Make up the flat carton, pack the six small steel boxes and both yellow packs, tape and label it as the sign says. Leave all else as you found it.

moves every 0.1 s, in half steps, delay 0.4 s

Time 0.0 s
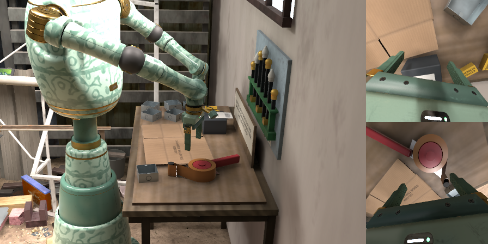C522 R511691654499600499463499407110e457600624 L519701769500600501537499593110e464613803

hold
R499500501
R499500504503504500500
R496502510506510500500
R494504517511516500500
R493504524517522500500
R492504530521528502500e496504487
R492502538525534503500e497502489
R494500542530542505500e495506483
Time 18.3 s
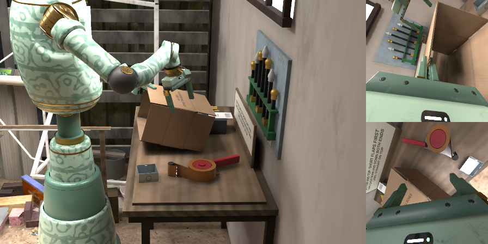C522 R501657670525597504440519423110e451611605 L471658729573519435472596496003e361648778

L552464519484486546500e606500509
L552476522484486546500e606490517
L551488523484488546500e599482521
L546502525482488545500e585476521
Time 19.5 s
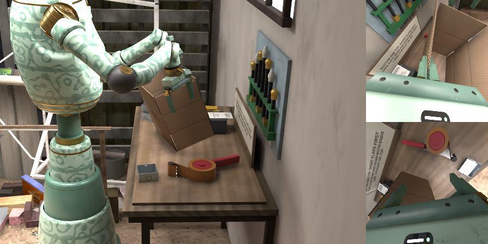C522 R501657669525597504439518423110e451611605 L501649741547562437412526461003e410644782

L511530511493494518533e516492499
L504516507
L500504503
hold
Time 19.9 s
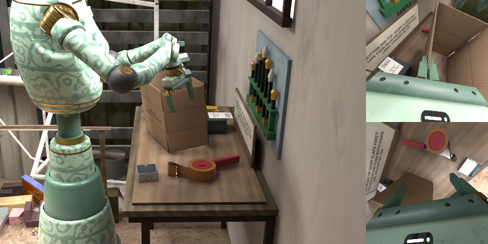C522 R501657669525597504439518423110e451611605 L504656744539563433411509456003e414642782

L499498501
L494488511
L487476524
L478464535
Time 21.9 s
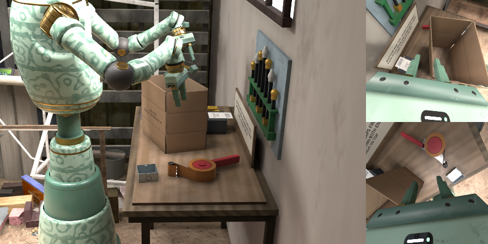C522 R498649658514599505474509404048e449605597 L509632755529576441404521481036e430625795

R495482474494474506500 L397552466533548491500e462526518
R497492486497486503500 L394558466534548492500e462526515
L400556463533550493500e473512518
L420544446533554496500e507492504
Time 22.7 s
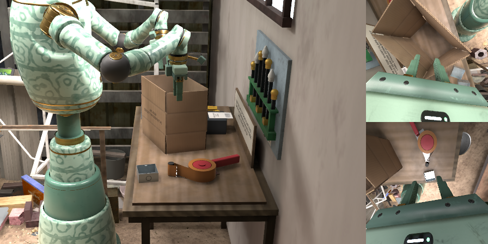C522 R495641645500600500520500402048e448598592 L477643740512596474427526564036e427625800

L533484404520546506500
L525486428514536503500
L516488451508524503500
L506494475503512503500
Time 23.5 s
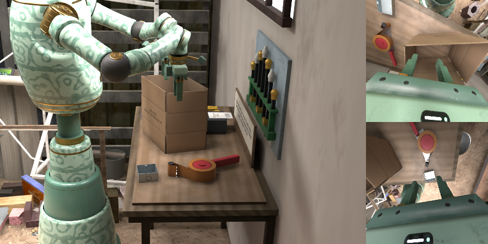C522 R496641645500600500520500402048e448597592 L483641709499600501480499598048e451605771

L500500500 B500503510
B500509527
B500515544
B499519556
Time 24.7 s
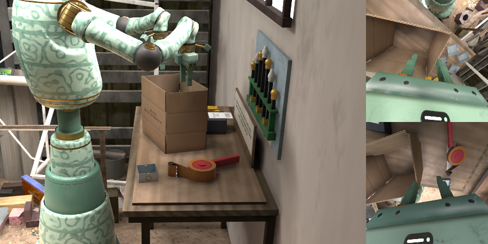C522 R503641690500600500545500411048e471597624 L474641748500600500455500589048e429605798

hold
hold
hold
hold
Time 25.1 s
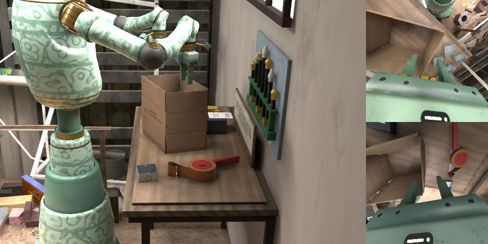C522 R504641693500600500547500412048e473597629 L473641750500600500453500588048e426605801

L500500500
R501508504500506500500 L501508507500506500500
R503520511500514500500 L504520516500514500500
R507534518500524500500 L510534524500522500500
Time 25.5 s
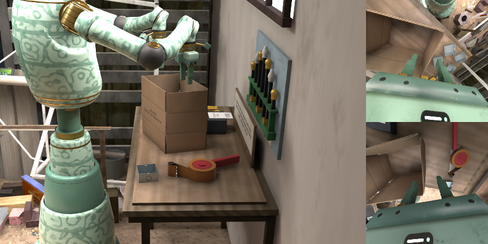C522 R504641694500600500547500412048e473597629 L473641751500600500453500588048e426605801

R510544519500528500500 L512544527500526500500
R507552513500520500500 L508554520500520500500
R501556507500510500500 L504554510500512497500e476548481
R500544503 L500544503500504497500e480538483
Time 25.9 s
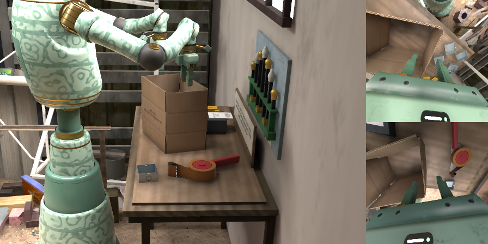C522 R505645696500600500538500407048e474599631 L474645754500600500462500592048e424609801

R500528500501502499460 L497530500501500499460e489522489
R500514500501500499460 L499514499500500500460
R500504500500500500470 L500504500500500500467
hold
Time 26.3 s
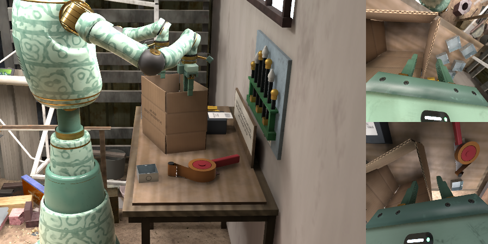C522 R506656698500600500528500404048e473605634 L476656757500600500472500596048e419618798

hold
hold
L499498499
R499500499500496500500 L500498497500494500500
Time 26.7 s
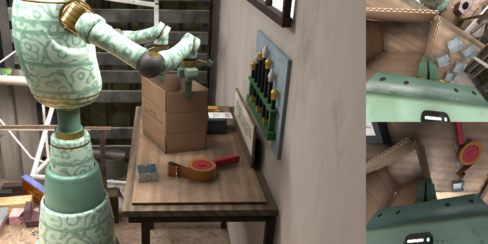C522 R506658698500600500528500404003e472606634 L476658757500600500472500596002e418619797

R500500494500490500500 L501498496499490499500
R500500492500484500500 L503498492499484499500
R502500490500480500500 L502498490500480500500
R502500490500480500500 L502498490500480500500
R503500492500480500500 L503500492500480500500
R500500494500482500500 L502500493500482500500
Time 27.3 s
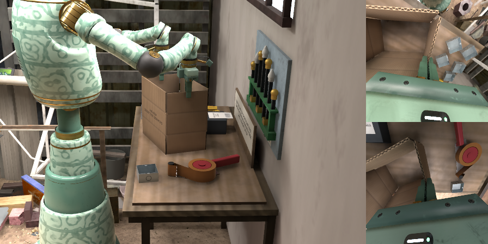C522 R506658697500600500533500406003e472606633 L476658756500600500467500594002e419619797

R499500496500488500522 L502498493500488500522
R496500504500498500500 L504498490500498500500
R493498513500506500525 L507500485500506500537
R490496518500506500500 L510504476
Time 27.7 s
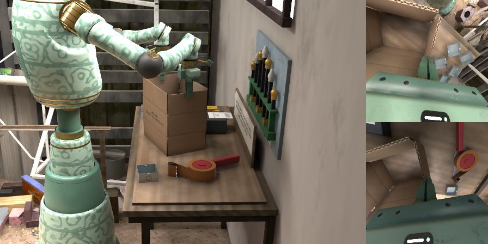C522 R507658695500600500545500411003e471606632 L476658754500600500455500589002e420618796

R487496521 L513506471
R485498525 L515506469e509502463
R485504528 L515506472
R483510531 L515510472
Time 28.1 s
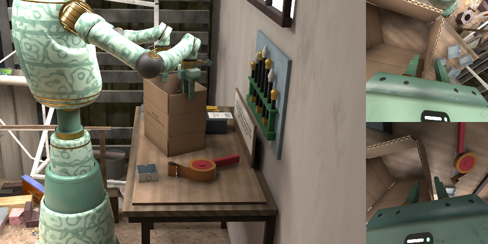C522 R506658696500600500547500412036e472606633 L478658751500600500452499588048e422617793

R480514534e498520524 L516514471497500497500
R480522534 L517518469492502494500
R484528529 L515522472483500491500
R487528524 L512524478473500487500
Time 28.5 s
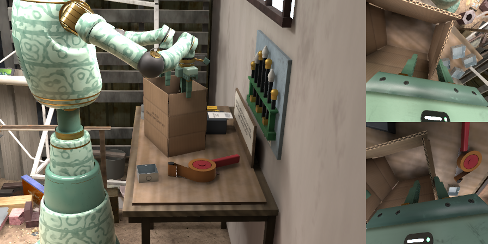C522 R503658702500600500547500412037e473607637 L481660745499600501453499588048e424617785

R488524520 L509526483465500481500
R488522517 L506526489457500475500
R488518517501500501505 L501524496452500474500
R487514521 L497522503452500474500
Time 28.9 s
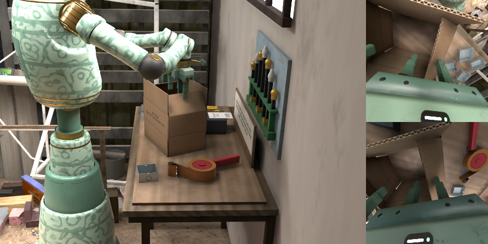C522 R500662708500600500547499412037e472611642 L484663739503600493453508588048e422620783

R485512525500500500521 L494520511454500475496
R484512529 L490524521459500478500
R485512528501500501525 L485528531469498483469
R484510529 L487520524480498488500
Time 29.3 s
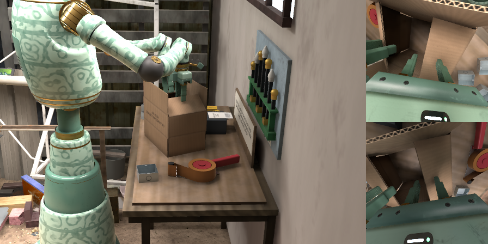C522 R498666712500600500547500412042e472613645 L485668737520591463458542580048e409631791

R483512528500500500522 L494508511487500493500
R484516527 L499504504
R488522522 L499504504
R491526514 L497500503
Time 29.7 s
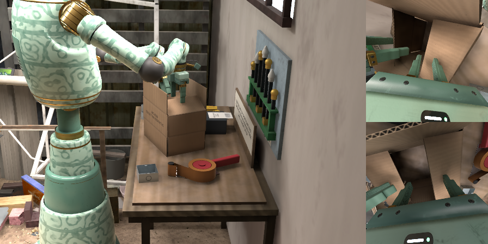C522 R495668718500600500547500412088e472615650 L483673741532574440465567565012e397639796

R494528508 L497498503
R497520503 L493492510504508493500
L487484521509516486500
L477474536515528475500
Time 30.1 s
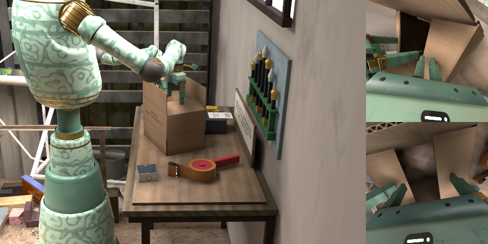C522 R492672723501600499547499412110e471617654 L483673742533571438467571563012e395639797

L471460545519538465500
L474450553523548458500
L482444556528558451527
L501444555529562447500
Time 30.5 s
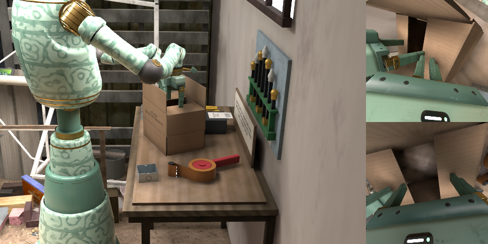C522 R492674723500600499547499412110e471618655 L481671744533571438474570566012e394639799

L520448550531562445500e521474524
L540454542529562447500
L553460532526558449500
L560472525525550457500
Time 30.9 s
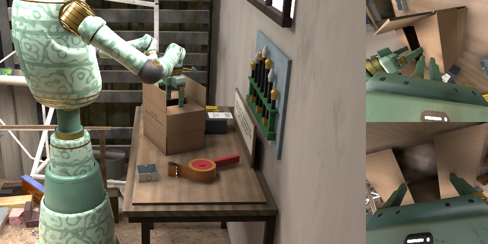C522 R492674723500600499547499412110e471618655 L476661755533571438520559578021e390635810

L561482516520540464500
L548490512515528475500
L532494508509518483500
L514496503504508490500
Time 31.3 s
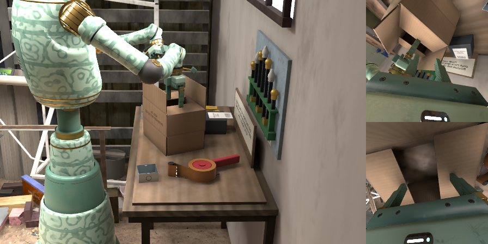C522 R492674723500600499547499412110e471618654 L486650765533571437576520562039e400628813

hold
L500500500
L500500500
R499504501
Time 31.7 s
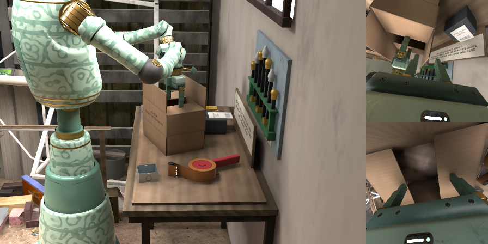C522 R492674723500600500547499412110e471618655 L495648767533571437588501547039e407624810

R496504507501502501500 L499502504500502500500
R494502514 L497506508
R496502510500502500500 L503516497
R499502504 L512528480
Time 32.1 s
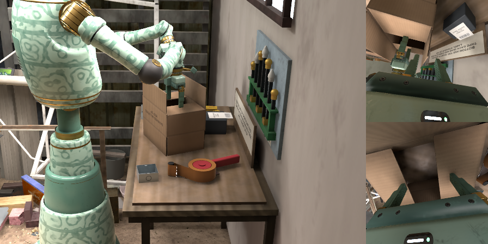C522 R492674723500600500547499412110e471618654 L495648767533571437588500547039e407624810

L518538463
L520544458
L523548458
L522546459
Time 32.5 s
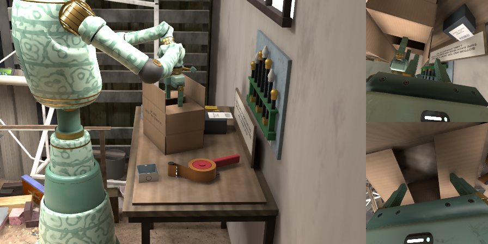C522 R491674725500600499546499411110e471618656 L496652766533570437589500546039e407625808

L517536466
L513526476
L507514487
hold
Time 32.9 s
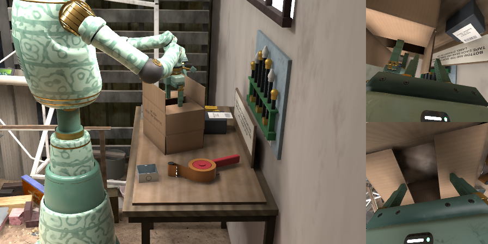C522 R491674725500600500546500411110e471618656 L500662757532571437589500546039e411626800

hold
L500498500500500500460
L500500500
hold
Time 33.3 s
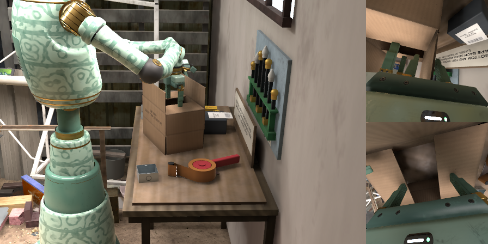C522 R491674725500600500546500411110e471618656 L502666754533571437589500546039e413626796

hold
hold
hold
hold
